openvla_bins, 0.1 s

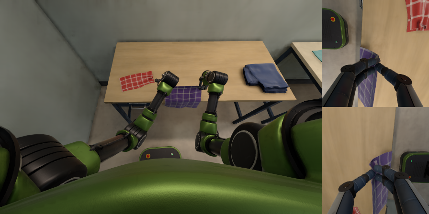R 294 -152 851, -1 30 96, 11 95 -29, 0, tips 0 -9 146, 12 5 147, -12 5 147. L 45 -146 848, 0 29 96, -5 -95 29, 0, tips 0 7 145, 12 -6 146, -12 -6 146. Base. Camera 1661, 0 -42 -91

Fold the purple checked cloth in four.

127 118 134 129 129 128 0 128 128 128 128 128 128 128 128 128 128 118 134 129 128 128 1 128 128 128 128 128 128 128 128 128 128 128 128
